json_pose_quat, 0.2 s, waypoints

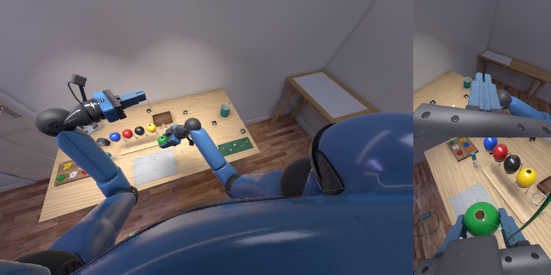R 525 77 1061, 28 70 -66, 93 -37 0, 59. L 514 74 1380, 38 -91 -17, -92 -39 0, 2. Base. Camera 96 -22 1704, 50 -17 -85, -32 -95 0
{"right": {"position": [0.525, 0.077, 1.061], "rotation": [0.231, -0.752, -0.514, -0.342], "gripper": 0.059}, "left": {"position": [0.514, 0.074, 1.380], "rotation": [0.356, 0.639, -0.423, 0.535], "gripper": 0.002}, "base": [0.000, 0.000, 0.000]}

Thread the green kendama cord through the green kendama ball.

{"right": {"position": [0.524, 0.076, 1.073], "gripper": 0.049}, "left": {"gripper": 0.000}}
